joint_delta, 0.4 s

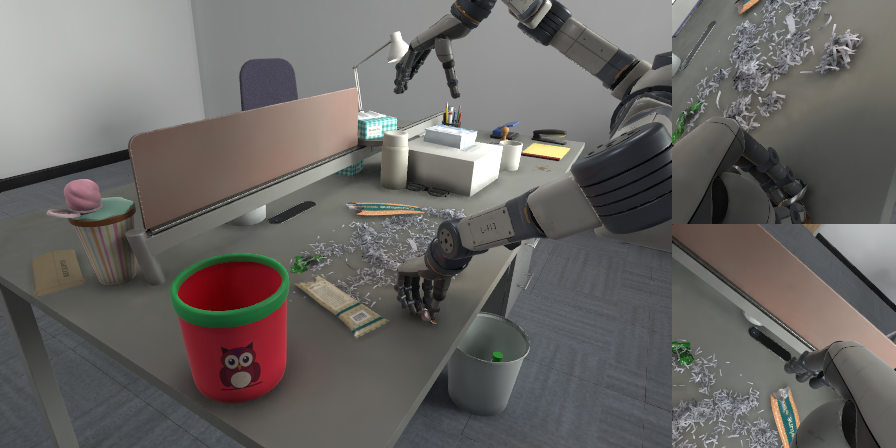R joints 120 2 -80 82 -98 98 -102, 435 85 375, 0 0 -100, 100 0 0, 96, tips 15 -12 123, 21 106 124, 4 106 125, -13 107 122, -28 104 102. L joints 16 94 -56 123 71 -19 -3, 322 269 15, 0 1 -100, -78 62 0, 4, tips 15 -33 125, 21 -52 126, 4 -53 126, -13 -48 122, -28 -53 109. Torso joints 509. Camera 79 929 496, 51 -75 -41, -83 -56 0

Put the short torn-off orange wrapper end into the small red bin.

R500499500498500500499500 L499504501500514501489496t500488499i500504499m500504500r500501500l500505500
